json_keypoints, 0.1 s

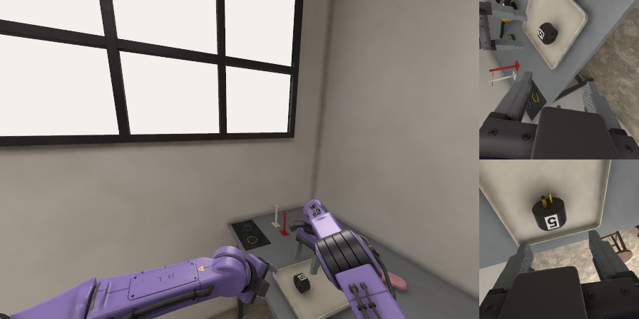R 575 -441 126, -15 29 -94, -99 -5 14, 80. L 494 -225 197, 31 -63 -71, -31 65 -70, 73. Base. Camera 139 -29 656, 93 -30 -20, -31 -95 0
{"right": {"points": [592.6, -476.1, 239.3, 624.0, -438.5, 119.0, 525.1, -443.7, 133.0]}, "left": {"points": [456.5, -149.7, 283.2, 479.6, -195.1, 165.0, 508.0, -255.0, 230.0]}, "base": [0.0, 0.0, 0.000]}

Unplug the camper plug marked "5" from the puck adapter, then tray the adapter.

{"done": true}
